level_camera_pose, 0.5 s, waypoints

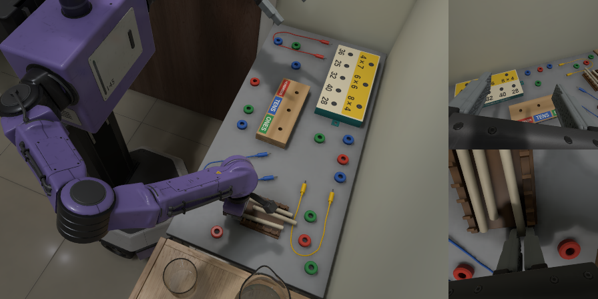R 47 956 396, 3 100 -1, -32 0 -95, 10. L 184 640 842, 68 48 -55, -69 18 -70, 94. Camera 974, 1 85 53, 100 -1 0
R512739349503600499468500405010 L546660461568548445431518430094

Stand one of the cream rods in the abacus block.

R504738352503600499468500405000
